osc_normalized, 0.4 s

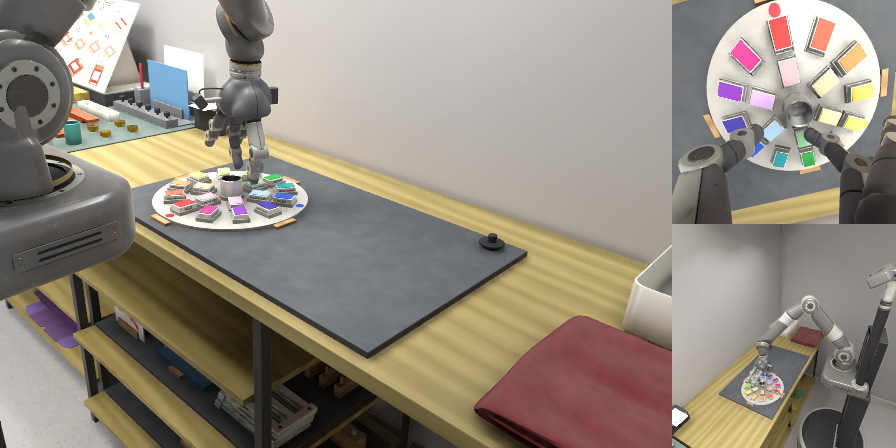R 573 180 93, 2 5 -100, 36 93 5, 54, tips 0 -39 176, 30 124 158, 0 38 178, -30 121 160. Base. Camera -212 -668 492, 72 56 -41, 63 -77 4

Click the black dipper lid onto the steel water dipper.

[0.190, -0.514, 0.037, -0.018, 0.005, -0.012, 0.29, 0.000, 0.000, 0.000, 0.000, 0.000, 0.000, 0.000, 0.000, 0.000, 0.000, 0.013, -0.010, 0.000, 0.000, 0.000]
